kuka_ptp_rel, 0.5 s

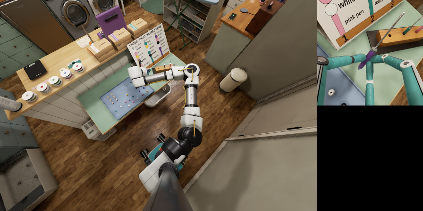R joints 107 52 -106 111 58 -100 -143, 673 -396 127, 30 -56 -77, -92 -38 -9, 3, tips 0 -16 199, 4 2 200, -4 1 200. Torso joints 255. Base. Camera 129 -45 952, 27 -24 -93, -66 -75 0

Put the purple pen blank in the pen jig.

PTP_REL {A1 -1.83, A2 6.76, A3 -10.98, A4 -0.09, A5 -23.12, A6 3.86, A7 -4.39}
GRIP(13.9)
SET_thumb({thumb_x 0.0, thumb_y -1.2, thumb_z 0.0})
SET_middle({middle_x -1.1, middle_y 0.2, middle_z 0.1})
